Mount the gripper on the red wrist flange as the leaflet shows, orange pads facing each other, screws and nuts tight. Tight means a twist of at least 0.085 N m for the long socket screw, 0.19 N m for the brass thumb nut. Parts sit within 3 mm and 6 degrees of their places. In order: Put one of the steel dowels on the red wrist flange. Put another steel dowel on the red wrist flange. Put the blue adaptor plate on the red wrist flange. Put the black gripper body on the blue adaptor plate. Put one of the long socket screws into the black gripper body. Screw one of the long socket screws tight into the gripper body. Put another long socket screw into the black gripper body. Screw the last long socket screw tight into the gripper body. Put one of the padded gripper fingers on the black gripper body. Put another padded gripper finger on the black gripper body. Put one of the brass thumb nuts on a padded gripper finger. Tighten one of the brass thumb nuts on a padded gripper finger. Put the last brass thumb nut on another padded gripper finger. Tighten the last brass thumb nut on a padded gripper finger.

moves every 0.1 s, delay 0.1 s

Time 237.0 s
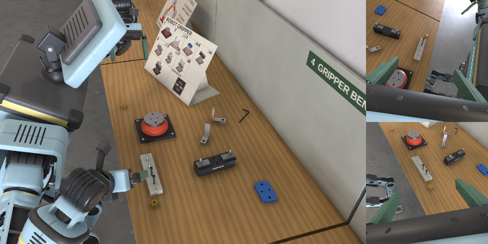C539 R462670404523563574596474492110e403690333 L454647523518566427408486464110e427672608

hold
R500498500 L500498500
R500492500e504497502 L499492500e500493499
R499484500500500499500e506493503 L499484500500500499500e499486499
R500479500e506486502 L499478500e499480498
R500474500e507481501 L499474500e501476497
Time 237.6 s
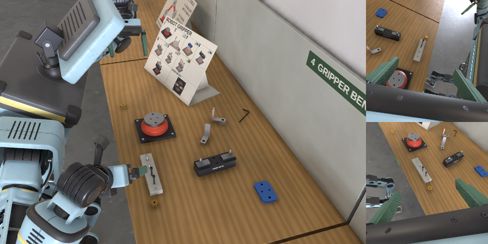C539 R462665404524563574596473492110e405688333 L453642523519566427408487464110e427669607

R499474500e505479501 L499474500e499476497
R499477500e502480501 L499477500e497477498
R499478500500500499500e501481501 L499478500500500499500e495478499
R500481500e500483501 L500481500e494479499
R500481500e499482501 L500481500e494480499
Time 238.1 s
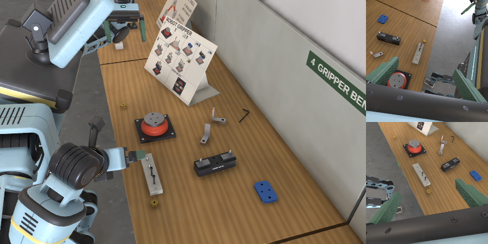C539 R461651404524563574596473492110e407677334 L453629523519566427408487464110e426656606

R500481500e499481502 L500481500e493480499
R500479500e499480502 L499479500e493478498
R500480501e498479502 L500480500e492478498
R500481501e497479502 L501481499e490478498
R501486500500500501500e496482503 L502486500e487481498
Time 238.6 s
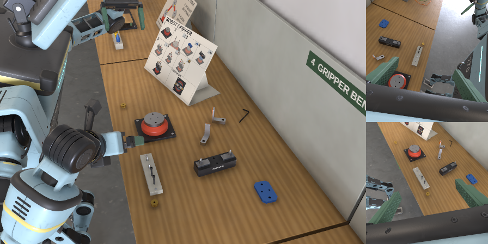C539 R461640404524563574596473492110e407666335 L453617523519566427408487464110e422644605

R502493500e496488503 L503494500500500501500e488488499
R502501500500500501500e499496502 L503501500500500502500e494497499
Re501501501 L502503501
R500500500500500500500
R499497500
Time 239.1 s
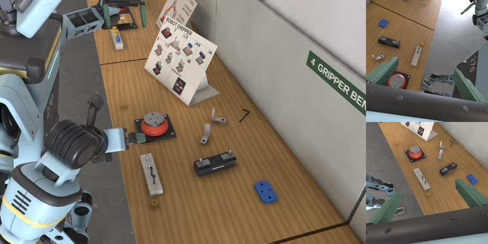C539 R462639404523563574596474492110e405661336 L454616523518566427408485464110e418639605

hold
B500500501
B498499509
B496496523
B493494539
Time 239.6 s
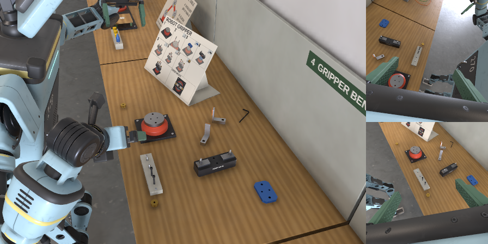C539 R463638406522563574596474494110e406661336 L453616525519566427409485462110e417639605

B491492551
B489490561
B488489567
B488489570
R500499500500500500500 B488489569
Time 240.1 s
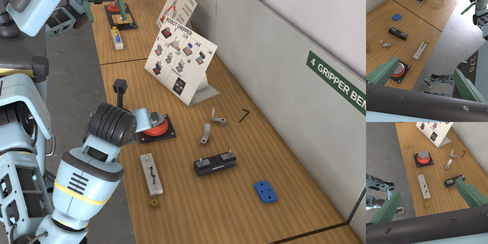C539 R471638421505563577595474515110e429661340 L434615535535566433419486443110e385639606

B488490564
R500500500 B490492556
B492493545
B495495532
R501500500 B497497517
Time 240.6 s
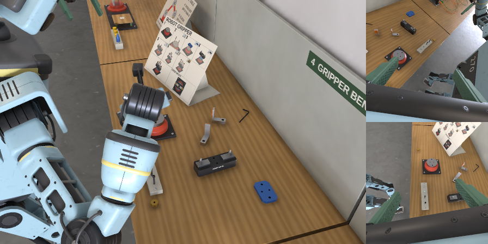C539 R475638438488563576590474535110e453660351 L415615541549566443433486427110e349639600

hold
hold
hold
hold
hold
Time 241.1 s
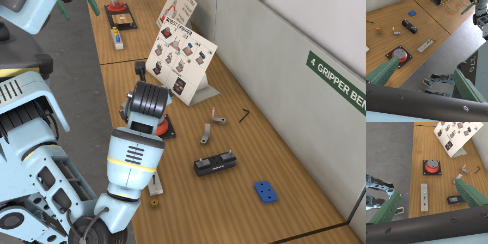C539 R475638439487563576589474536110e456660352 L414615542549566443434486426110e345639598

L506507491500500499460
L514516482500500499460
L521523475500500499460
L525527469500501498460
L527530466500501497460
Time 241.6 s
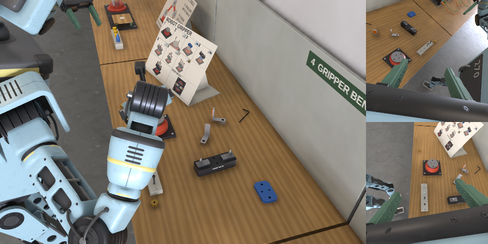C539 R475638439487563576589474537110e456660352 L422625531550565443434487426060e352644596

L527531466500500497470
L525532467500500497500
L525533469
L525535469500500498500
L524536470500500497500
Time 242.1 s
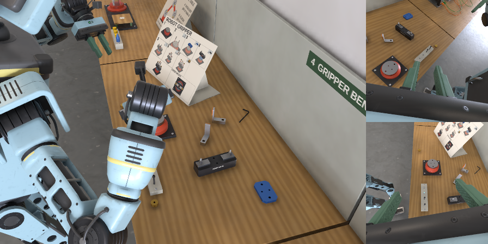C539 R475638439487563576589474537110e456660352 L437643513553563443433490427030e365654589

L523537471500500497500
L522538473500500497500
L522540474500500497500
L521542475
L519544477501500498500
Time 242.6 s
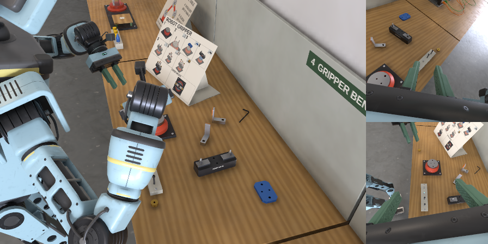C539 R475638439487563576589474537110e456660352 L448663499555561443432493427030e372666581

L517545480501500497500
L515547482500500497500
L514549484500500498500
L512551487500500498500
L510550489500499497500
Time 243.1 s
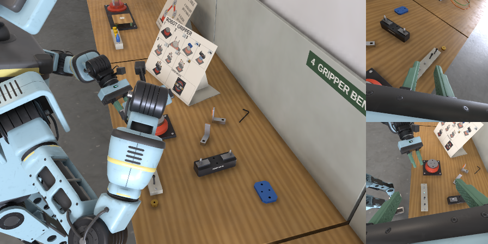C539 R475638439487563576589474537110e456660352 L457689489557559443431497428030e373680571

L507549492501499497500e489519488
L505546495501500498500
L503537498
L501527500500500499500
L500513500
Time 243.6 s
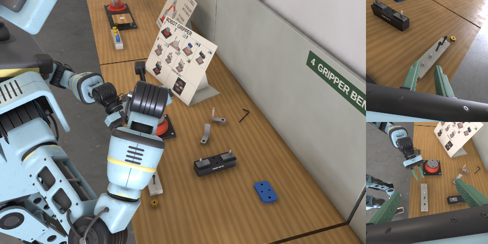C539 R475638439487563576589474537110e456660352 L460714485559558444431500428030e367691564

L499504500
hold
hold
L506507496
L512515492500499500500
L514518490
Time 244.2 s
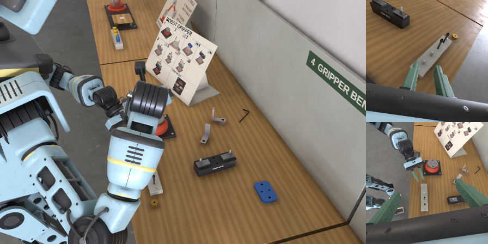C539 R475638439487563576589474537110e456660352 L461716485559558444431500428030e367692562

L514517490501499500500
L512514492
L509511493500499500500
L508510493
L507509493
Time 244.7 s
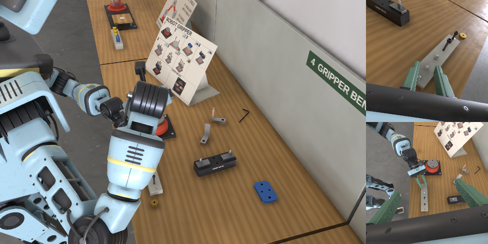C539 R475638439487563576589474537110e456660352 L468725480560558445432500427030e372694555

L504505496
hold
L500500500
hold
L500500500500500500470
hold
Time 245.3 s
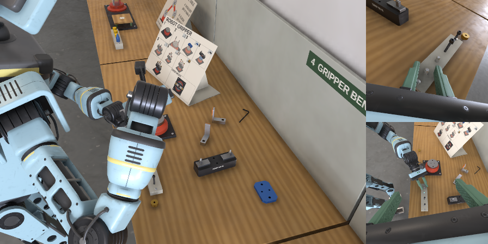C539 R475638439487563576589474537110e456660352 L470727478560558445432500426030e373695552

hold
hold
L500498500
L500492500
L501484501
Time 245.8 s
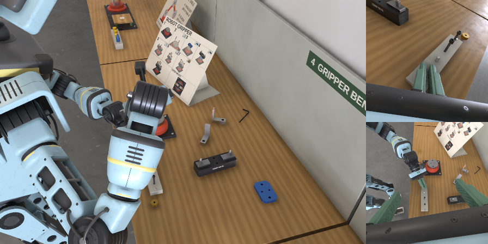C539 R475638439487563576589474537110e456660352 L470727478560558445432500426007e373695553

L501479508500498500500
L501477519500496500500e498492514
L501476531500494500500
L501476540500493500500
L502479545500493500500
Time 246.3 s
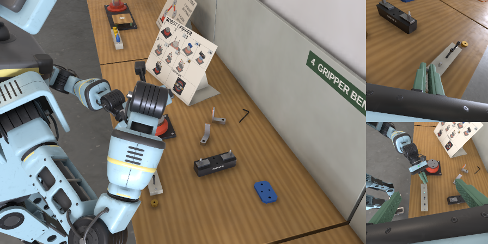C539 R475638439487563576589474536110e456660352 L470716486563558449437500423007e372692558

L502481546500493500500
L502484547500493500500
L501487547500493500500
L501490548500492500500
L502494549500492500500e485488519
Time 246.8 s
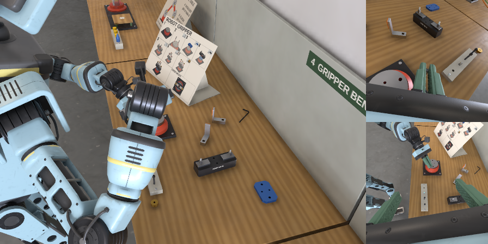C539 R475638439487563576589474536110e456660352 L470706512570558458448500415007e365686571

L502501546500493500500
L501508541500494500500
L500513528500495500500
L500515517500496500500
L501510507
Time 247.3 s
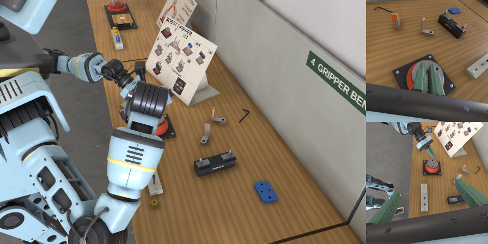C539 R475638440487563576589474537110e456660352 L471707534574558467459500409007e357682578

L501503502
hold
hold
L500502500
L500505500
L500506500
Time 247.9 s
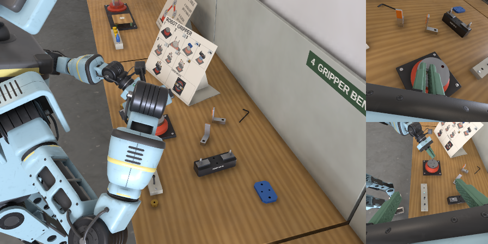C539 R475638439487563576589474537110e456660352 L471710536575558468461500408007e356683577

L500505500
L500505500
L500505500
L500504500
L500503500
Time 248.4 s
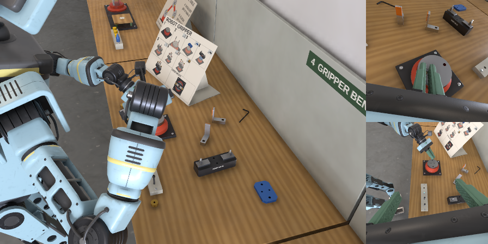C539 R475638439487563576589474537110e456660352 L471713536575558468460500408007e356684577

L500502500501500500500
hold
hold
L500502500
L500505500
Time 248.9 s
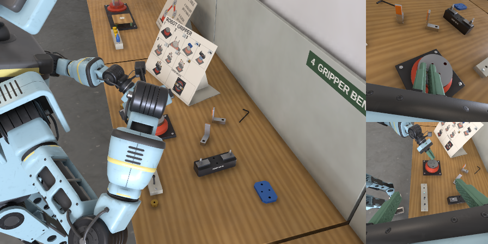C539 R475638439487563576589474537110e456660352 L471714536575558468460501408007e356684576

L500506500
L500505500
hold
hold
L500501500500500500515
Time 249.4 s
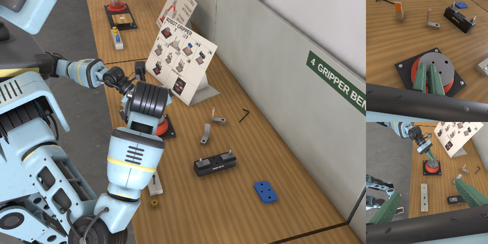C539 R475638439487563576589474537110e456660352 L471716536575558468460501408007e356685576

hold
hold
hold
L500498501
L495492502
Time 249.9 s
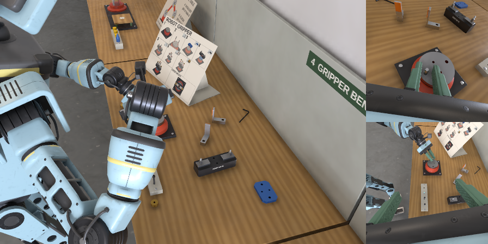C539 R475638439487563576589474537110e456660352 L471716536575558468460501408022e356685576

L490485504
L485478507
L482474508
L483476507
L487482505
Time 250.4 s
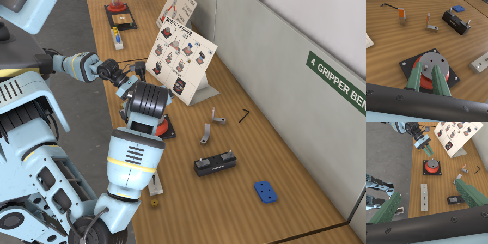C539 R475638439487563576589474537110e456660352 L465707539575558468461501408022e350681580

L494491503e495492507
hold
hold
hold
hold
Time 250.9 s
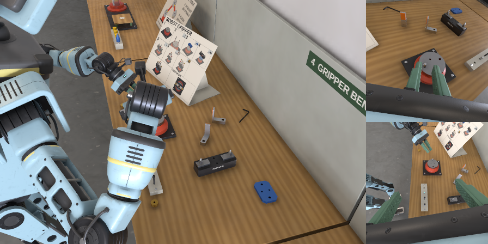C539 R475638439487563576589474537110e456660352 L461702540575558468461501408022e347678583

L500502488500502500508
L501505475500504500500
L502508464500505500500
L501509456500507500500
L501510451500508500500
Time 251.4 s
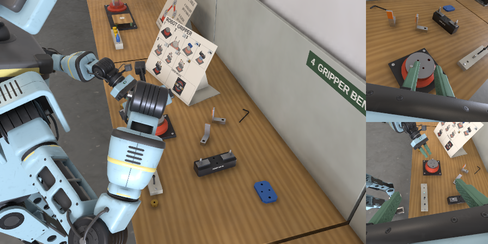C539 R475638439487563576589474537110e456660352 L462705526572558462453501412030e353683578

L501510450500508500500
L501510451500508500500
L501511450500508500500e520511480
L501511450500507500500e520510479
L501510451500507500500
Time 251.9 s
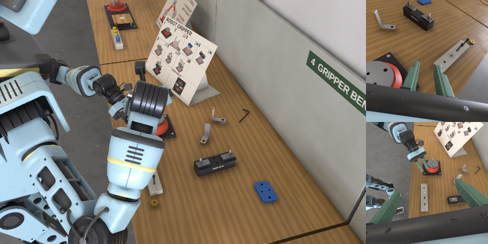C539 R475638439487563576589474537110e456660352 L463711501566558453442501419030e361689569

L501509454500508500500
L501509458500507500500
L500507468499505500500
L500505477500504500500
L500502489
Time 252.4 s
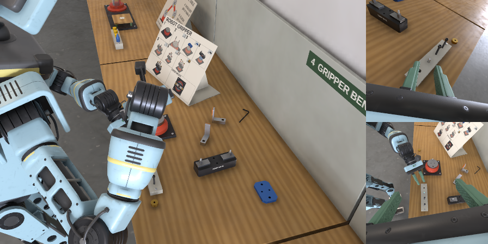C539 R475638439487563576589474537110e456660352 L464716478560558445432501427030e371694556

hold
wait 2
L500500500
L501501499
L505507495
L510513490
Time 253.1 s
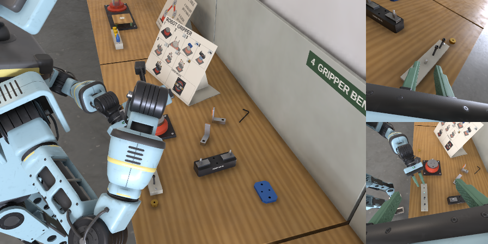C539 R475638439487563576589474537110e456660352 L464716477560558445431501427030e372694556

L513516487499500501500
L513516488
L511513490
L508511492
L507510493
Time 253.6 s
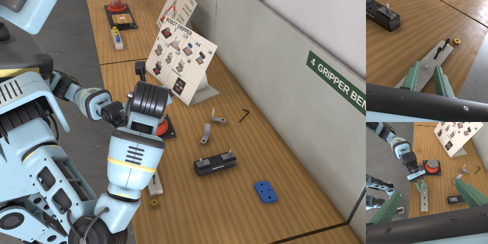C539 R475638439487563576589474537110e456660352 L470724471559558444431500427030e376695548

L507509493
hold
L501501499
hold
hold
L500500500500500500470
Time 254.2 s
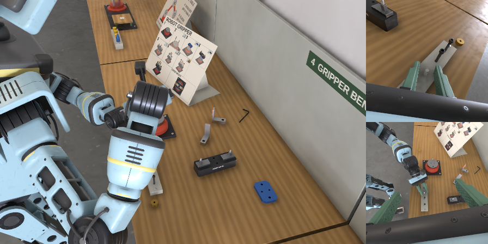C539 R475638439487563576589474537110e456660352 L472727468559558444431500427030e378696545

hold
hold
hold
L500498500
L500491500
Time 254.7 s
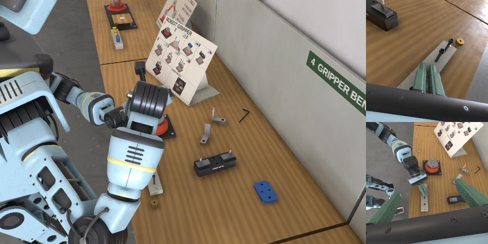C539 R475638439487563576589474537110e456660352 L472727468559558444431500427007e378696545

L501482502
L501476512500497500500
L502474524500494500500
L503474535500493500500e494492522
L503474544500492500500e492490526
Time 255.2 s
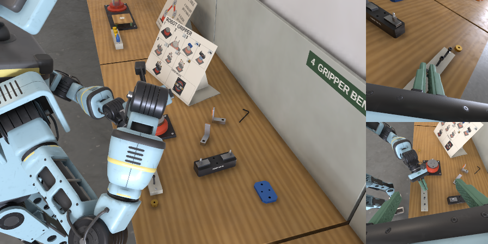C539 R475638439487563576589474537110e456660352 L473717473562558447435500424007e378694549

L503477549500491500500e489490527
L503481551500491500500
L504484553500491500500
L504489552500491500500
L503498551501491500500
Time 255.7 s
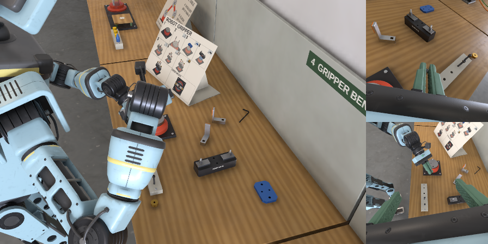C539 R475638439487563576589474537110e456660352 L474705500570558458448500414007e371689563

L503506546501492500500
L502513533500494500500
L501516519500496499500
L501511508
L500503502500499500500
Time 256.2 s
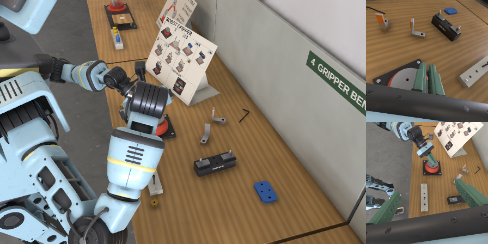C539 R475638439487563576589474537110e456660352 L475710522575558468460501408007e364688569

hold
hold
L500503499
L500505499
L500506499
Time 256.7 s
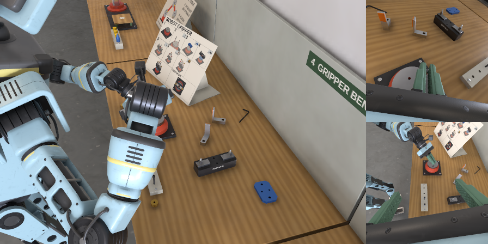C539 R475638439487563576589474537110e456660352 L475710522575558468460500408007e363688569

L500505500
L500505500
L499504500
L500504500
L500503500
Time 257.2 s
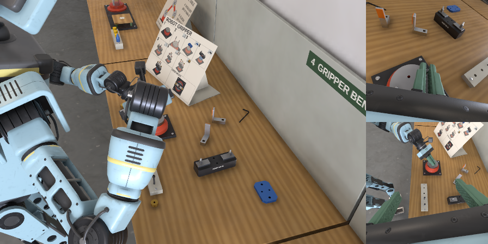C539 R475638439487563576589474537110e456660352 L475713521575558468460500408007e363689568

L500502500
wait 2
L500500500
hold
L500502500
L500504500
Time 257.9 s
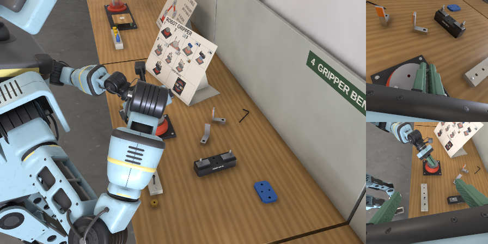C539 R475638439487563576589474537110e456660352 L475714522575558468460500408007e363690568

L500505500
L500505500
hold
hold
L500501500500500500515
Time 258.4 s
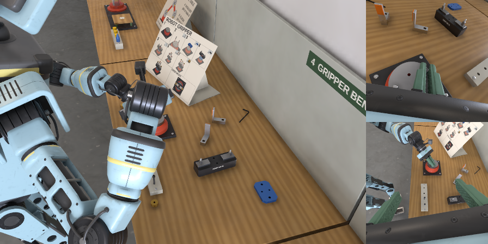C539 R475638439487563576589474537110e456660352 L475716522575558468460501408007e362690567

hold
hold
hold
L499499500
L495493502
L490485504
